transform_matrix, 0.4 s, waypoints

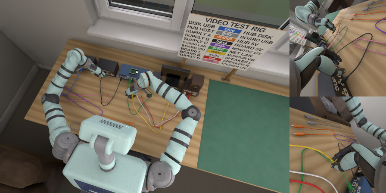R 519 36 841, 1 0 -100, -43 90 0, 5, tips 13 28 105, 20 45 105, 4 47 105. L 596 279 850, 6 0 -100, 2 100 0, 20, tips 13 -23 105, 20 -56 105, 5 -56 106. Base. Camera 169 -156 1792, 36 11 -93, 27 -96 -1
right matrix: -0.904 -0.427 0.010 0.519 -0.427 0.904 0.002 0.036 -0.010 -0.002 -1.000 0.841; gripper: 0.005; thumb: 0.013 0.028 0.105; index: 0.020 0.045 0.105; middle: 0.004 0.047 0.105
left matrix: -0.998 0.020 0.057 0.596 0.020 1.000 -0.004 0.279 -0.057 -0.003 -0.998 0.850; gripper: 0.020; thumb: 0.013 -0.023 0.105; index: 0.020 -0.056 0.105; middle: 0.005 -0.056 0.106
base: 0.000 0.000 0.000

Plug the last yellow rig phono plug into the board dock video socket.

right matrix: -0.995 -0.094 0.027 0.588 -0.093 0.996 0.007 0.064 -0.027 0.004 -1.000 0.807; gripper: 0.000; thumb: 0.014 0.049 0.097; index: 0.018 0.036 0.101; middle: 0.004 0.038 0.100
left matrix: -0.998 0.020 0.058 0.596 0.020 1.000 -0.002 0.279 -0.058 -0.001 -0.998 0.850; gripper: 0.021; index: 0.021 -0.056 0.105; middle: 0.005 -0.056 0.105
base: 0.000 0.000 -0.001
